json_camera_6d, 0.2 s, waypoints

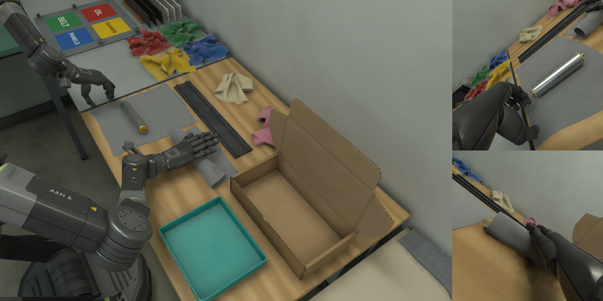R -106 31 1109, 40 33 85, 69 -72 -5, 31, tips 57 103 75, 27 144 97, 4 153 102, -17 144 98, -40 123 85. L -428 -172 1190, 2 65 76, -84 43 -34, 44, tips 15 -17 124, 21 -76 125, 4 -76 125, -13 -77 121, -27 -79 109. Base. Camera 841, 0 -65 -76
{"right": {"position": [-0.106, 0.031, 1.109], "rotation": [-0.601, -0.609, 0.517, 0.690, -0.722, -0.048], "gripper": 0.031, "thumb": [0.057, 0.103, 0.075], "index": [0.027, 0.144, 0.097], "middle": [0.004, 0.153, 0.102], "ring": [-0.017, 0.144, 0.098], "little": [-0.040, 0.123, 0.085]}, "left": {"position": [-0.428, -0.172, 1.190], "rotation": [0.545, 0.634, -0.549, -0.838, 0.426, -0.341], "gripper": 0.044, "thumb": [0.015, -0.017, 0.124], "index": [0.021, -0.076, 0.125], "middle": [0.004, -0.076, 0.125], "ring": [-0.013, -0.077, 0.121], "little": [-0.027, -0.079, 0.109]}, "base": [0.000, 0.000, 0.000]}

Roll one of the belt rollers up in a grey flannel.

{"right": {"position": [-0.101, 0.031, 1.113], "rotation": [-0.600, -0.605, 0.524, 0.692, -0.721, -0.041], "gripper": 0.032, "thumb": [0.057, 0.101, 0.078], "index": [0.026, 0.143, 0.097], "middle": [0.004, 0.153, 0.102], "ring": [-0.017, 0.145, 0.098], "little": [-0.040, 0.122, 0.086]}, "left": {"position": [-0.428, -0.172, 1.190], "rotation": [0.545, 0.635, -0.548, -0.838, 0.425, -0.342], "gripper": 0.044, "thumb": [0.015, -0.017, 0.124], "index": [0.021, -0.076, 0.125], "middle": [0.004, -0.076, 0.125], "ring": [-0.013, -0.077, 0.121], "little": [-0.027, -0.078, 0.109]}, "base": [0.000, 0.000, 0.000]}
